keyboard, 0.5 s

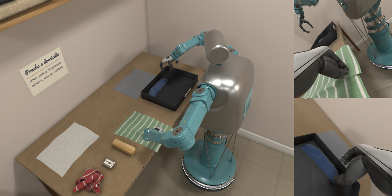R 99 1024 1429, 0 100 0, -92 0 40, 47, tips 15 16 124, 21 77 125, 4 78 125. L 15 1191 890, 3 100 8, -37 9 -92, 0, tips 13 -42 124, 19 -49 125, 5 -48 124. Base. Camera 2006, -4 68 74, 100 6 0

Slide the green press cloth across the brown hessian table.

R> d4 f5 s7 i2 e2 j5 z3 thumb 1 -1 0 index 0 2 0 middle 0 1 0 L> r19 q6 thumb -2 18 7 index 1 -17 6 middle -1 -10 3
